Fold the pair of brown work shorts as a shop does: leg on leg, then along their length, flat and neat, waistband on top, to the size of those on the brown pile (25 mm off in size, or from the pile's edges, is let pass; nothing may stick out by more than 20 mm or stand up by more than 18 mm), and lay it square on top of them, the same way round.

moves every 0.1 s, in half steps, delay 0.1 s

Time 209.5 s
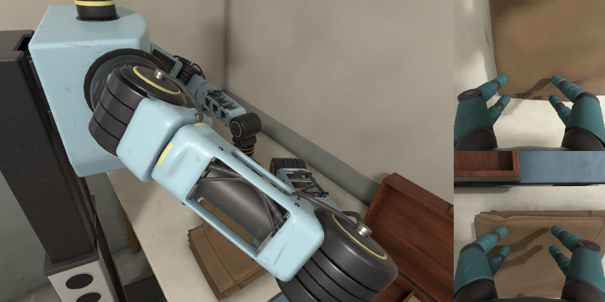C535 R534647361500600500417500444066t518459631i519541631m481541631r481459631e526563291 L515649412502600497417500445065t519541631i519459631m481459631r481542631e464580470

R501534502 L500526500
R498528501 L498522501
R498524501500500500500 L496518501
R497516499 L496512501
hold
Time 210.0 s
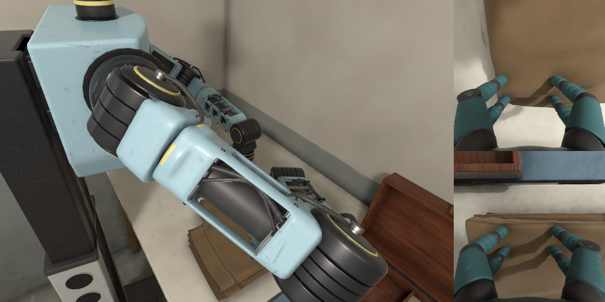C535 R534652362500600500417500444066t518459631i519541631m481541631r481459631e526565293 L516652412503600497417500445066t519541631i519458631m481459631r481541631e464581469

hold
Lt500501501i500501501
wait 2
R497498499 L496498501i500501501
R497490499i500502500 L496488501
R498478501 L496476499t500502500
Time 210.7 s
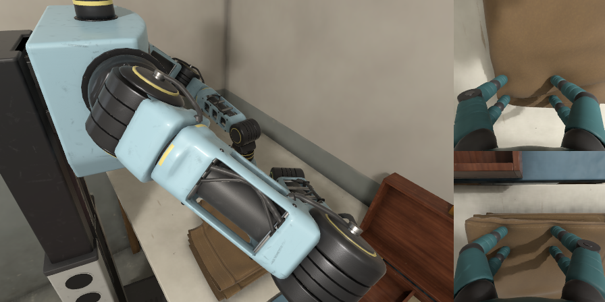C535 R534652362500600500417500444065t518459631i519540631m481541631r481459631e526565293 L516652412503600497417500445066t519540631i519459631m481459631r481541631e464581469

R498468501 L495468497i500501500
R498464501 L495466497t500501500
R498468501i500499500 L495470497t500499499
R498480501 Lt500499500
L497490499i500499500
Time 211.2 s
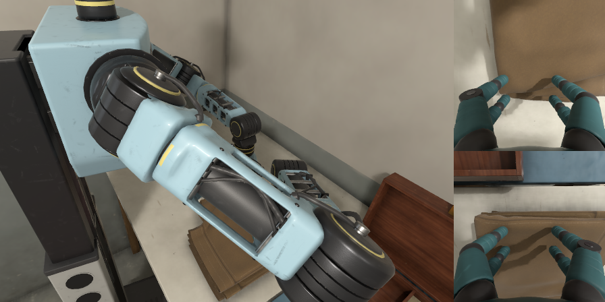C535 R534646362500600500417500444067t518459631i519542631m481541631r481459631e526563291 L515647412502600497417500445066t519542631i519460631m481459631r481541631e464580471

hold
L498498501
hold
Lt500495500i500505500m500506500r500494500
R498494501 L494496494t500489500i500511500m500512500r500488500
R500488500 L489492485500498500500t500489500i500511500m500512500r500488500e507496496
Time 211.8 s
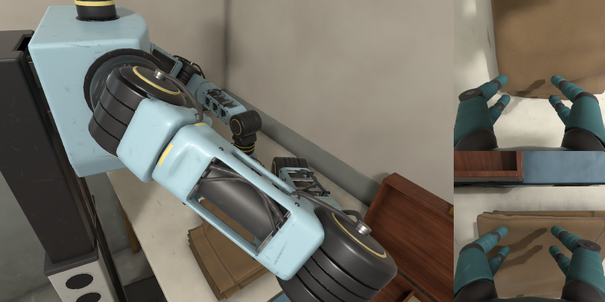C535 R534645362500600500417500444066t518459631i519541631m481541631r481459631e526562291 L515645412502600497417500445064t519540631i519460631m481460631r481540631e464579471

R502480499 L481490475500496500500t500488500i500512500m500512500r500488500
R502476499 L475488468500494500500t500489500i500512500m500511500r500489500
R503470501 L470490461500492500500t500493498i500510498m500510498r500491498
R505466503 L466492454500490500500t500496500i500505500m500504500r500496500
R507464502 L464494449500488500500t500494498i500509497m500508498r500492498
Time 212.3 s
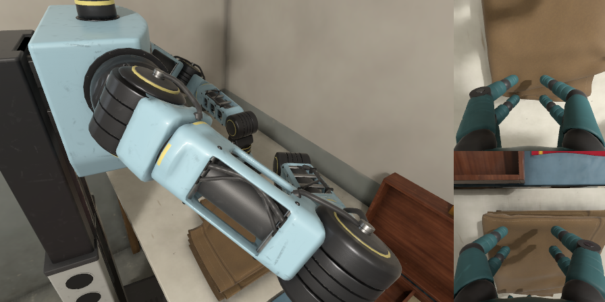C535 R535640362500600500417500444066t518459631i519541631m481541631r481459631e526560290 L511643405502600497419500441029t519522631i519478631m481478630r481523630e465581468

R509466501 L461494446501486502500t500487496i500519493m500518494r500482494
R509466501 L459496442499484503500t500498499i500505499m500504499r500497499
R511466501 L457496441498484501500t500505502i500494502m500494502r500505502
R511470501 L456498437498484501500e505518465
R511472501 L456498437500484500500
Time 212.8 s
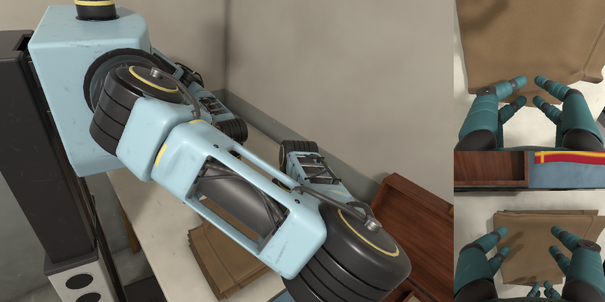C535 R537634362500600500417500444066t518459631i519541631m481541631r481459631e527558289 L503642394502600497426499433015t519517630i519486629m481486629r481515629e466584462

R509478501 L456502439500482500500
R507482502 L456504439500482500500
L457504441498484501500
L458508444498484501500
L463518453498486501500
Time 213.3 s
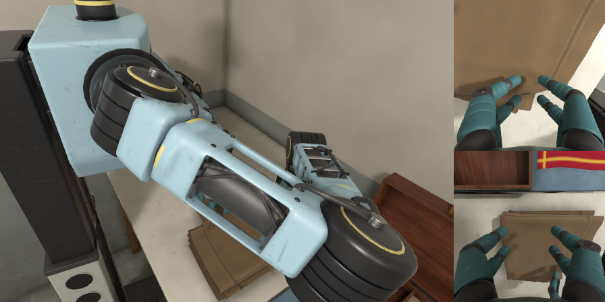C535 R540629362500600500417500444066t518459631i519541631m481541631r481459631e527556289 L494643380502600498435499424026t519521631i519479631m481479631r481521631e466589453

L470530461500490500500
L482538477500494500500
L489542487
L495538497e495504497
L496530499
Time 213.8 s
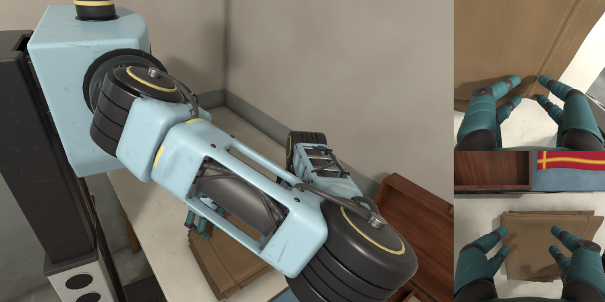C535 R540629362500600500417500444066t518459631i519541631m481541631r481459631e527556289 L489649372501600498441499420026t519521631i519479631m481479631r481521631e464593446

L496518501
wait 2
Lm500497501r500501501
hold
R497500503 L499498503m500496502
R495504510 L497486503i500500501r500502501
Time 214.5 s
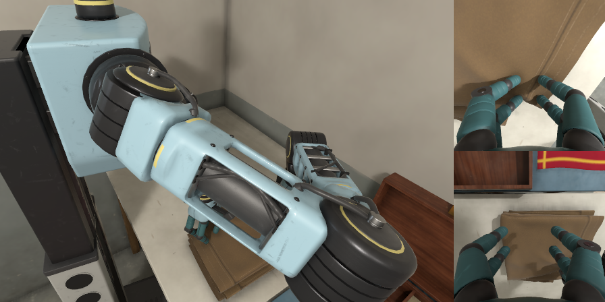C535 R540629362500600500417500444066t518459631i519541631m481541631r481459631e527556289 L489652372502600498441499420026t519521631i519479631m481481630r481520631e464593446

R493506517 L498472507m500496502
R491510522 L497456509m500496501
R490512527 L497446516m500498500
R489514531 L495440523500504500500m500501500r500500499
R487514532 L494440534502506499500i500500499m500502499e513482532
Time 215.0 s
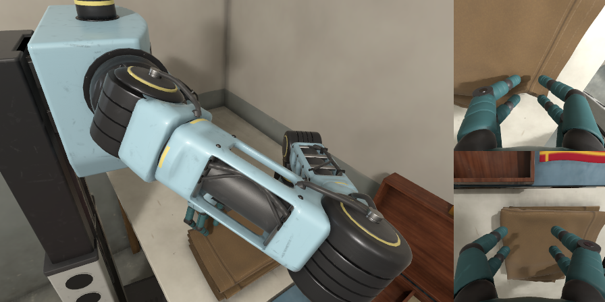C535 R538631366500600500417500444066t518459631i519541631m481541631r481459631e528558292 L489645374502600497441499420026t519521631i519479632m481477632r481522632e464592448

R488516534 L493442542503510501500e511478539
R488516534 L491448549503512501500
R490516533 L491456554503514503500
R487514532 L491464556505514503500
R489512529 L492472553503514503500
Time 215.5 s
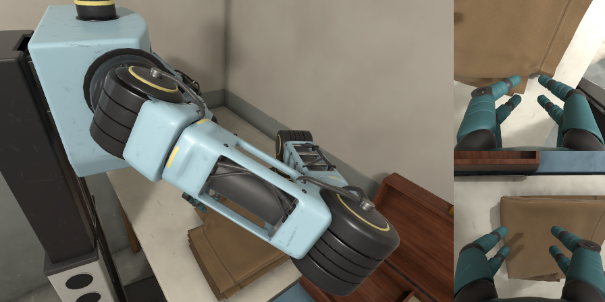C535 R536635373500600500417500444066t518459631i519541631m481541631r481459631e531562299 L487633383501600498434499425026t519521631i519479631m481479631r481521631e466588456

R491510524 L492478545503514503500
R493508517 L493486536503512501500
R493506511 L495490523503508501500
R496502506
L497498503
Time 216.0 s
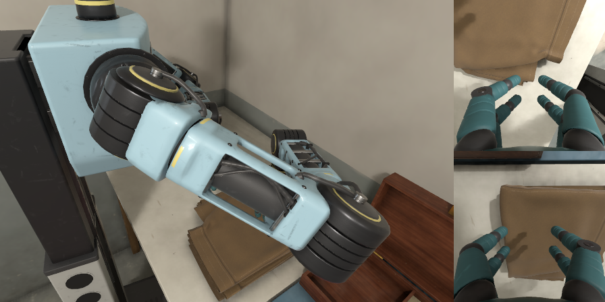C535 R535637377500600500417500444066t518459631i519541631m481541631r481459631e531564303 L486629392500600500428500431026t519521631i519479631m481479631r481521631e464585464

hold
hold
R496502506 L494494506t500510500i500490500m500490500r500510500
R493506511 L490490514t500522500i500478500m500478500r500521500
R491510516 L484484522t500531500i500468500m500468500r500532500
R490514520 L480480528t500535500i500467501m500467501r500533501e492486528
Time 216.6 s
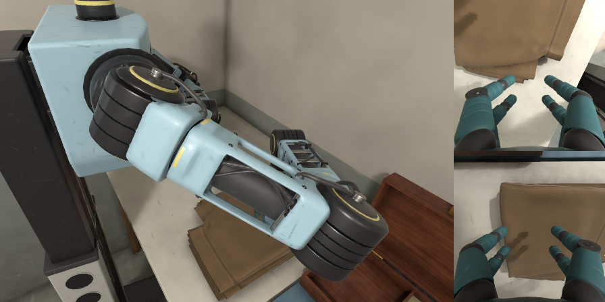C535 R535638378500600500417500444066t518459631i519541631m481541631r481459631e532564304 L485628393500600500428500431054t519536632i519466631m481466632r481534631e464585465

R489520523 L477476533m500477500e496476537
R489524525e503510528 L473476539t500513499i500484499m500484499r500516499e496466544
R491530522 L470476542e488468546
R491532518 L467476547e476472548
R493536511 L464476550
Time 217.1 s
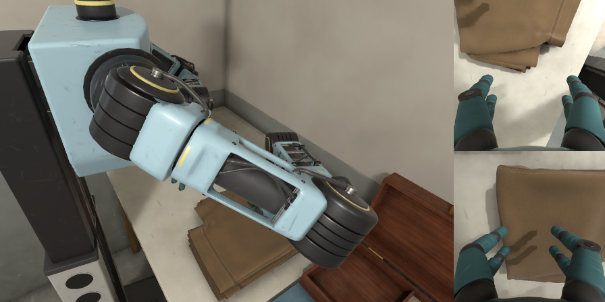C535 R533644384500600500417500444066t518459631i519541631m481541631r481459631e532568311 L479622402500600500428500431112t518566631i519435631m481435631r481565631e460579475

R494536506 L463478553
R497534503 L462482551
R498530501 L471488539
R498520501 L485494524
hold
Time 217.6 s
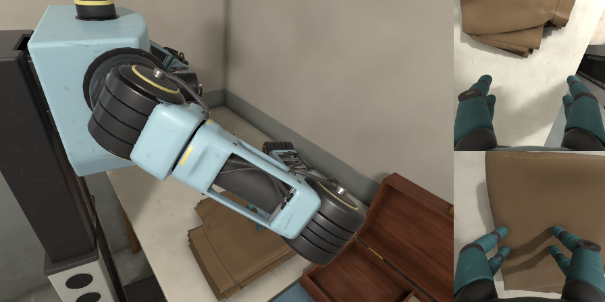C535 R532651385500600500417500444066t518459631i519541631m481541631r481459631e531571313 L473619412500600500428500431112t518566631i519434631m481434631r481566631e452575484

hold
hold
Rr500501500
hold
hold
R497508499
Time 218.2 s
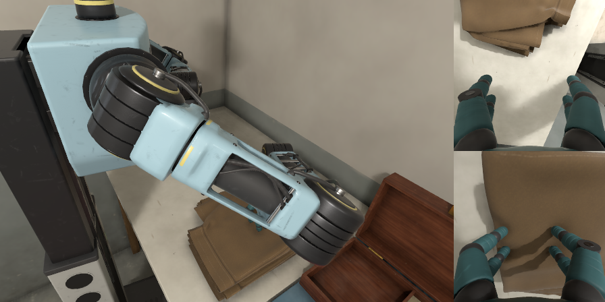C535 R532652385500600500417500444066t518459631i519541631m481541631r481459631e531571313 L473619412500600500428500431112t518566631i519434631m481434631r481566631e452575484

R499512498
R499512498t501499500
hold
hold
R497506499
R497500499m500499500
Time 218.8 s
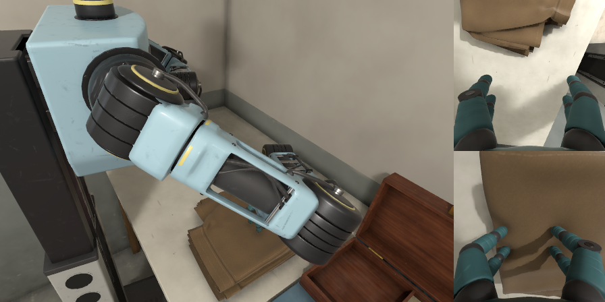C535 R532652385500600500417500444066t519459631i519541631m481541631r481459631e531571313 L473619412500600500428500431112t518566631i519434631m481434631r481566631e452575484

R497494499
R499484498
R499476496
R501468496
R501464491t499501500
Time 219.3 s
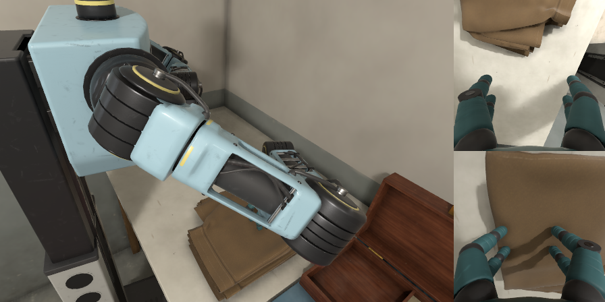C535 R533649384500600500417500444066t519458631i519541631m481541631r481459631e531570312 L473619412500600500428500431112t518566631i519434631m481434631r481566631e452575484

R507466483
R514474472501500502500
R520482464503500501500m500501500
R522490459
R523494456503500501500
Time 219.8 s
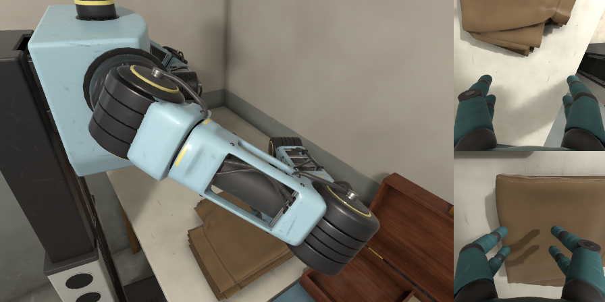C535 R535644380500600501417500444066t518459631i519541631m481541631r481459631e531567307 L473619412500600500428500431112t518566631i519434631m481434631r481566631e452575484

R525498454
R525500454
R523504454501500502500
R520510460
R518518466
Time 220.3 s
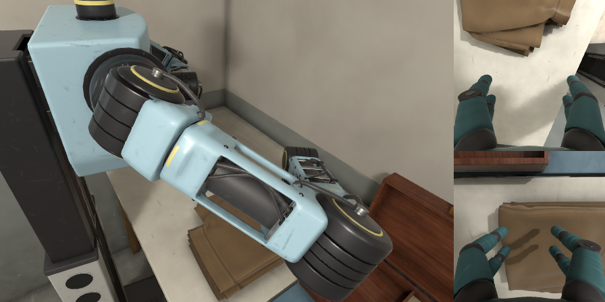C535 R541644370498600502417500444066t518459631i519541631m481541631r481459631e529564298 L473619412500600500428500431112t518566631i519434631m481434631r481566631e452575484

R511526477502500499500
R506534487
R500534494
R499532498
R497526499
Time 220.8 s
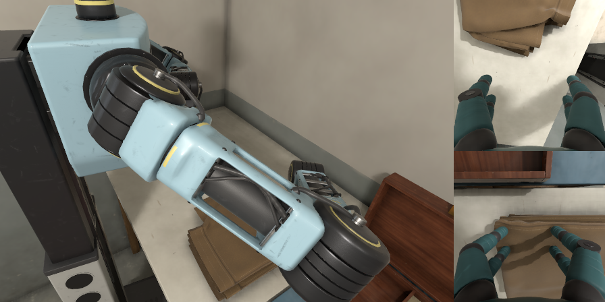C535 R543650366498600503417500444065t518459631i519541631m481541631r481459631e528565296 L473619412500600500428500431112t518566631i519434631m481434631r481566631e452575484

R497522499
Ri500501500r500499500
Rt501500500m500499500r500499500
Ri500504500
R497510499
Ri500505501
hold
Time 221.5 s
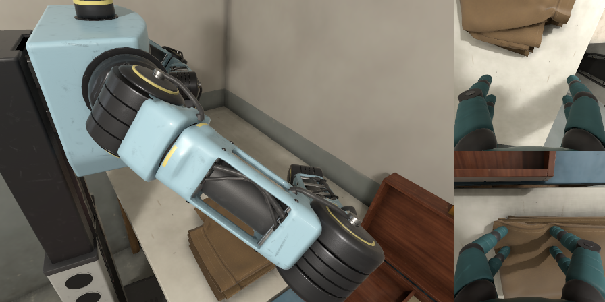C535 R544652366498600503417500444064t519459631i519539630m481542631r481460631e528566297 L473619412500600500428500431112t518566631i519434631m481434631r481566631e452575484

Rt500499501i500505501m500498501
Rt499499501
Ri500506501
Rr500498500
R495502497i500507501m500497501
R495494497498500501500i500507500
R496482499t500499500
R497472499m500498500
R497462499499500498500
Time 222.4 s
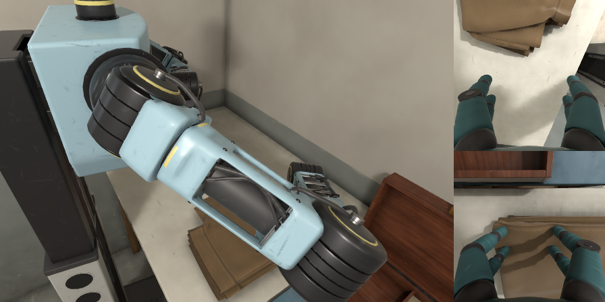C535 R543650366498600502417500444070t518458632i519544632m481540632r481458631e528565296 L473619412500600500428500431112t518566631i519434631m481434631r481566631e452575484

R497456499497500497500t500500499i500499499m500501499
R496456499i500496499r500501500
R496460499t500501500i500496500
R497466499497500499500
R497474499
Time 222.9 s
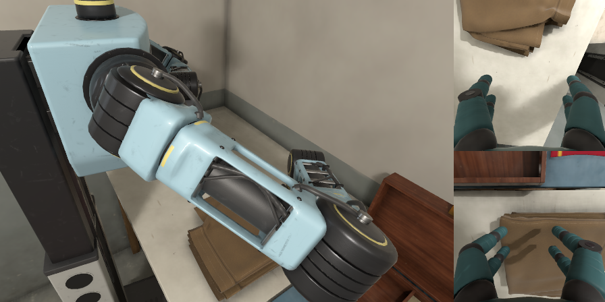C535 R543642365500600501417500444067t518459631i519542631m481541631r481459631e528562294 L473619412500600500428500431112t518566631i519434631m481434631r481566631e452575484

R497484499
R498492501
hold
hold
hold
R495492497t500488500i500512500m500512500r500488500
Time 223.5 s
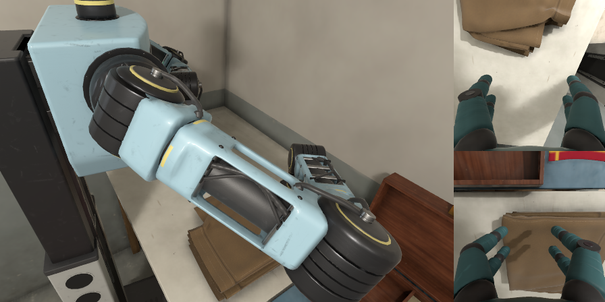C535 R543639365500600500417500444066t518459631i519541631m481541631r481459631e528561294 L473619412500600500428500431112t518566631i519434631m481434631r481566631e452575484

R492484496t500476500i500524500m500524500r500476500
R489476493t500480500i500520500m500520501r500480501e501484491
R486472490t500487499i500515499m500516499r500485499
R483468487t500495499m500507499
R480464484
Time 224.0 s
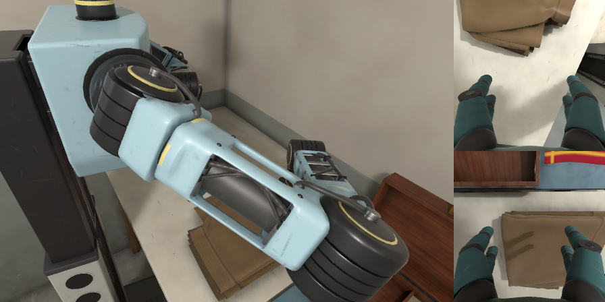C535 R541634364500600500417500444112t518435631i519565631m481565631r481435631e528558291 L473619412500600500428500431112t518566631i519434631m481434631r481566631e452575484

R477462480
R472462478r500499500
R469462477
R468464473
R465466472
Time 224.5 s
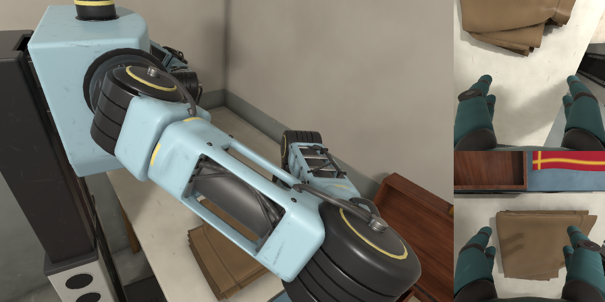C535 R535626359501600500417501444112t518434631i519566631m481566631r481434631e525554285 L473619412500600500428500431112t518566631i519434631m481434631r481566631e452575484

R465470472
R466472473
R466476475
R469478477
R472482478
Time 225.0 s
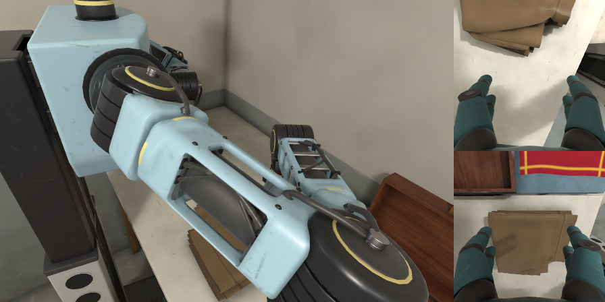C535 R529620353500600500417501444112t518434631i519566631m481566631r481434631e521551279 L473619412500600500428500431112t518566631i519434631m481434631r481566631e452575484

R477486482
R481488487
R487492494
R492496496
hold
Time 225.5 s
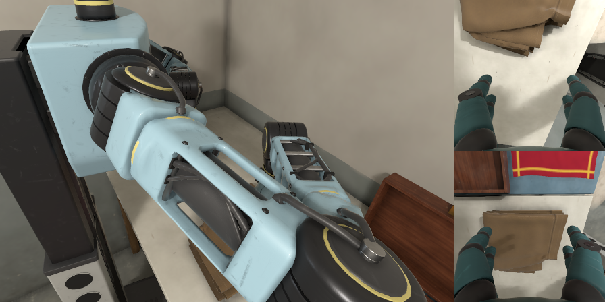C535 R525618350500600500417500444112t518434631i519566631m481566631r481434631e518549275 L473619412500600500428500431112t518566631i519434631m481434631r481566631e452575484

hold
hold
B497500500
B487500500
B473500500
B459500500
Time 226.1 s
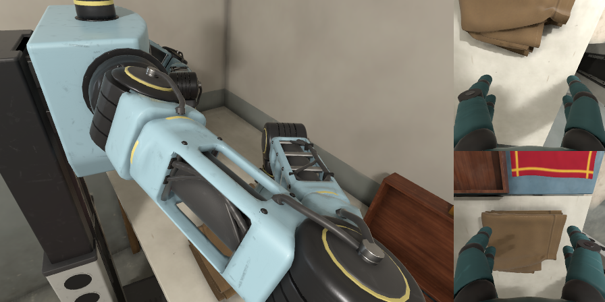C535 R523618349499600500417499444112t518434631i519566631m481566631r481434631e513549273 L471619411499600500428499431112t518566631i519434631m481434631r481566631e447575482

B449500500
B441500500
B437500500
B437500500
B441500500
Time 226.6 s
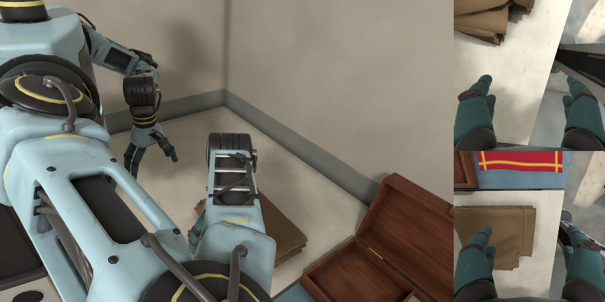C535 R495618336500600500417500444112t518434631i519566631m481566631r481434631e485549261 L443619399500600500428500431112t518566631i519434631m481434631r481566631e419575470

B448500500
B458500501
B471500501
B486500500
hold
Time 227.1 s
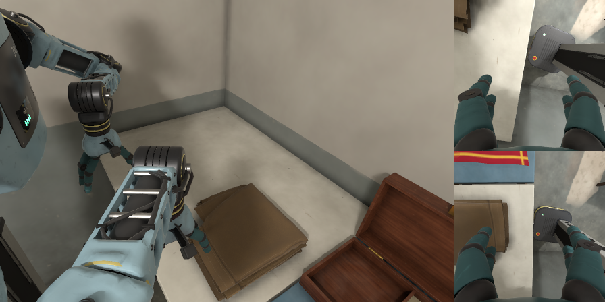C535 R475617328501600500417501444112t518434631i519566631m481566631r481434631e469549254 L423619390500600500428500431112t518566631i519434631m481434631r481566631e402575463

hold
hold
hold
hold
hold
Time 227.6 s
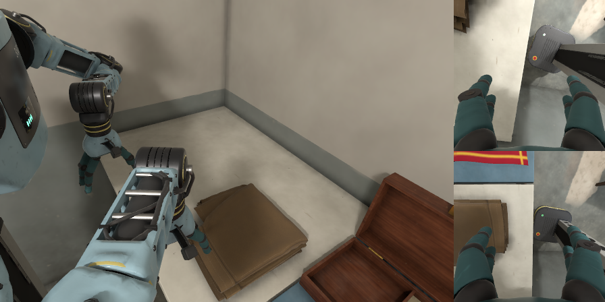C535 R476618328500600500417500444112t518434631i519566631m481566631r481434631e468549253 L424619390500600500428500431112t518566631i519434631m481434631r481566631e402575463

hold
hold
hold
hold
hold
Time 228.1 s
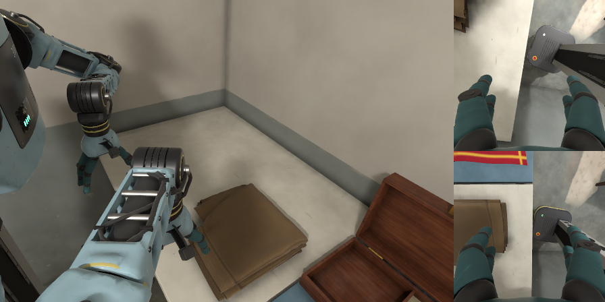C535 R475618328500600500417500444112t518434631i519566631m481566631r481434631e468549253 L423619390500600500428500431112t518566631i519434631m481434631r481566631e402575463

hold
hold
hold
hold
hold
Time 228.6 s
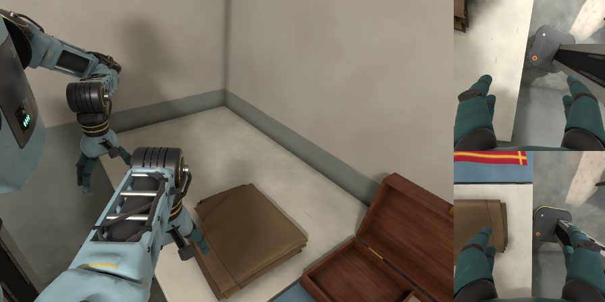C535 R475618328500600500417500444112t518434631i519566631m481566631r481434631e468549253 L423619390500600500428500431112t518566631i519434631m481434631r481566631e402575462

hold
hold
hold
hold
hold
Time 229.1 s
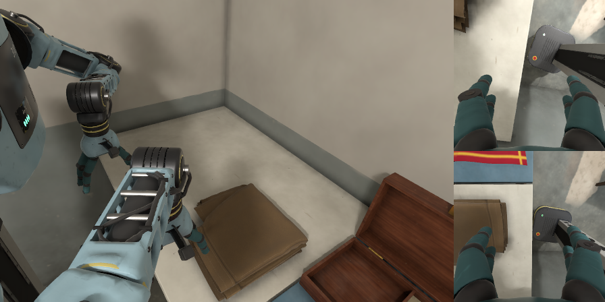C535 R475618328500600500417500444112t518434631i519566631m481566631r481434631e468549253 L423619390500600500428500431112t518566631i519434631m481434631r481566631e402575462

done
